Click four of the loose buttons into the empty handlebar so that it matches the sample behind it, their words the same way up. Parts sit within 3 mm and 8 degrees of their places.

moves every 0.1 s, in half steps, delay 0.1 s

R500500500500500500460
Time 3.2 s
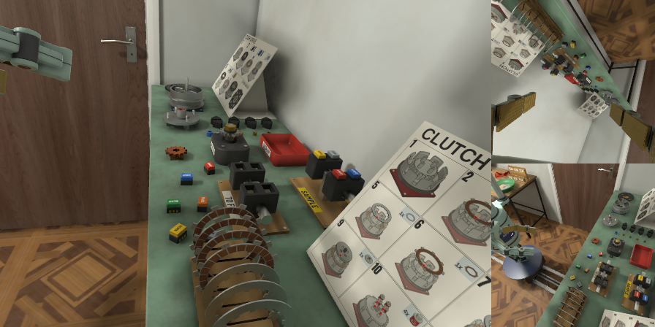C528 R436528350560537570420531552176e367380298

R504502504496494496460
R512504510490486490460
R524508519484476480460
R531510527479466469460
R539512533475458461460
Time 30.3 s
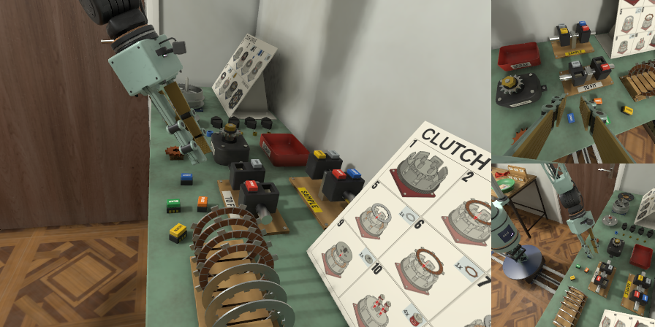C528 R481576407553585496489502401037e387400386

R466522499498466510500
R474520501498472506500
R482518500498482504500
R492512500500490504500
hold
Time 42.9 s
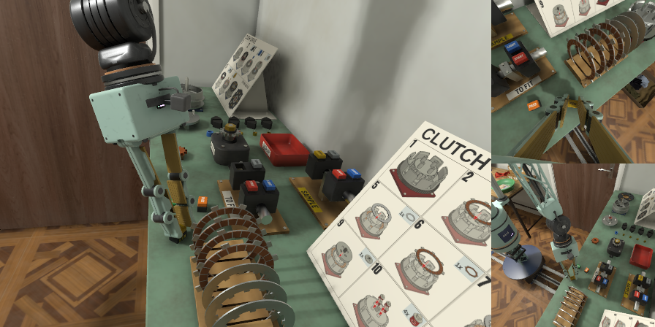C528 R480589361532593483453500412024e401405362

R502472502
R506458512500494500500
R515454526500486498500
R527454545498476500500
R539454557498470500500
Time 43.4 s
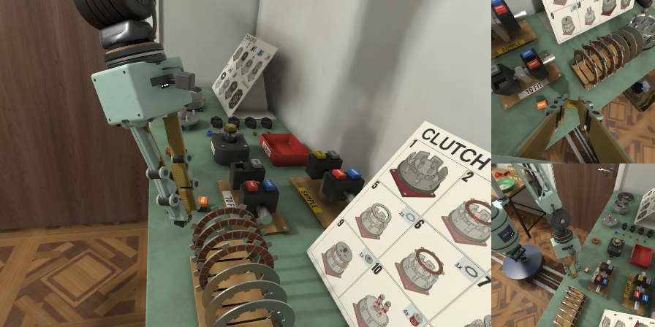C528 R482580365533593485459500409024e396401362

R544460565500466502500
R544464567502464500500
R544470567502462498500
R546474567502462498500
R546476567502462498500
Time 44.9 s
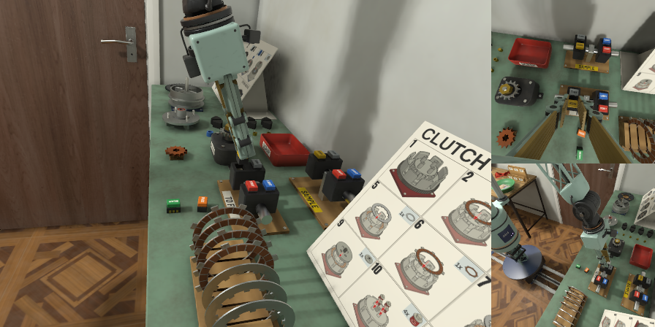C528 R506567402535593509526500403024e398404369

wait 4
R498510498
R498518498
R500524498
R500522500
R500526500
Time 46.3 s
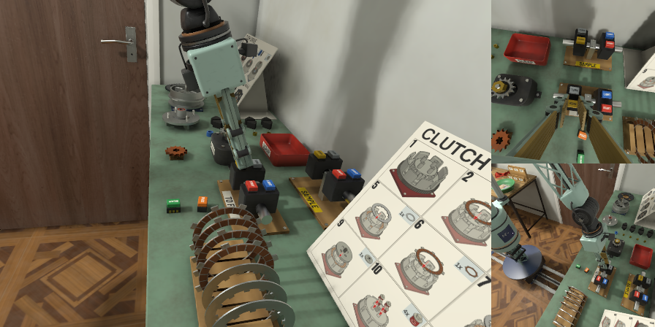C528 R506573401535593510526500403024e401407370

R500522500
R500512500
R500504500
R500496500
hold
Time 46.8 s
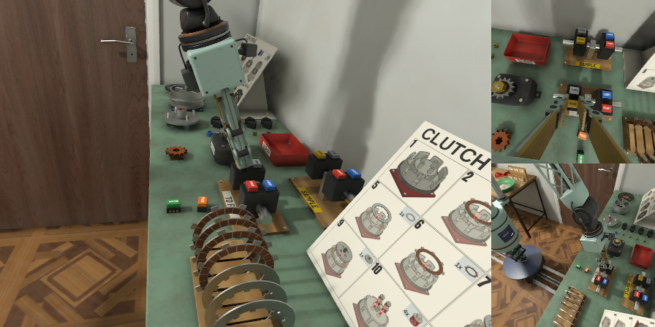C528 R506573401535593509526500403024e400407370

hold
R500496500500500502510
R500496500500500502509
hold
hold
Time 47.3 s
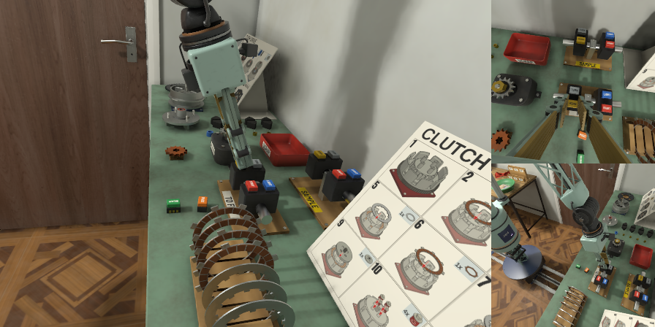C528 R506573401535593509526500403025e400407370

hold
hold
R500500500
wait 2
R500488500
R498472500500500500540
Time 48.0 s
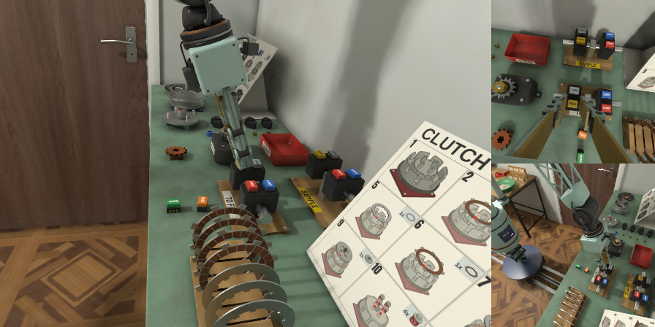C528 R506573401534594510526500403034e400407370

R492450498500500498540
R484434496500500496540
R468410489500500494539
R454398485502500494500
R452402485502500494500
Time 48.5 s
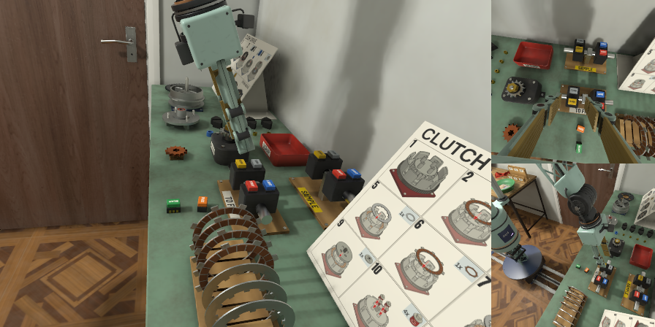C528 R503559400537592510526500403069e391397367

R460420487502500496500
R470444493500500498500
R478462493500500500500
R488478496500500500500
R494490498
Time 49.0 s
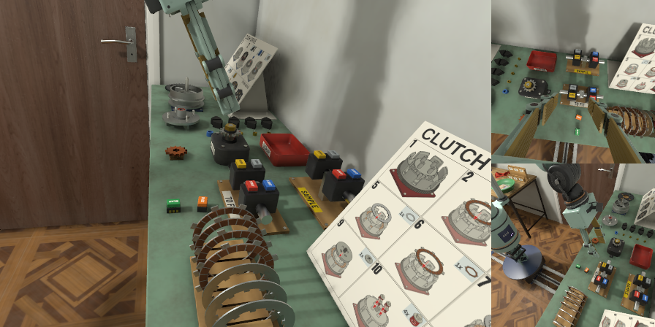C528 R493540398542590511526500403080e375383362

R498498500
hold
hold
hold
hold
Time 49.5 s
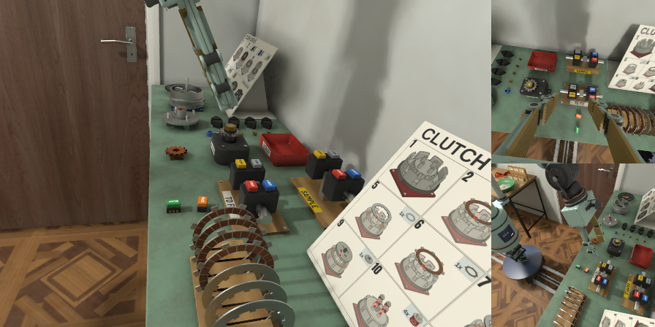C528 R492538397542590511526500403080e374382362

hold
hold
hold
hold
hold
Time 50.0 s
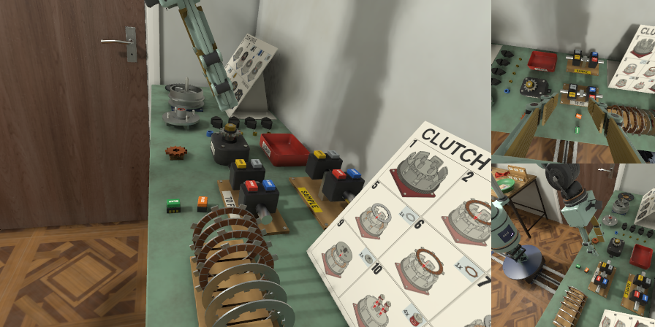C528 R492538397541590511526500403080e374382362

hold
hold
hold
hold
hold
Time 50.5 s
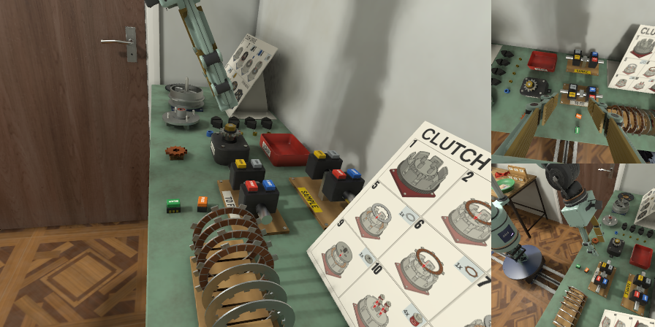C528 R492538397541590511526500403080e374382362

done
